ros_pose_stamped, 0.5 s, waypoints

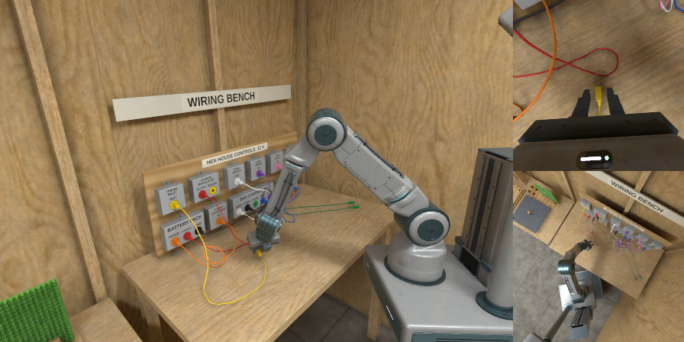R 544 -188 30, 23 -53 -82, -92 -39 -1, 31. Base. Camera 451 763 658, 9 -95 -31, -100 -8 -5
pose: {position: {x: 0.5444, y: -0.1876, z: 0.0305}, orientation: {x: 0.795, y: -0.527, z: 0.252, w: 0.164}}
gripper: {position: 0.0307}
base: {forward: 0.0000, left: 0.0000, turn_left: 0.000}

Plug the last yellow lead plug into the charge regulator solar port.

pose: {position: {x: 0.5443, y: -0.1874, z: 0.0132}, orientation: {x: 0.795, y: -0.526, z: 0.253, w: 0.164}}
base: {forward: 0.0001, left: 0.0000, turn_left: 0.000}
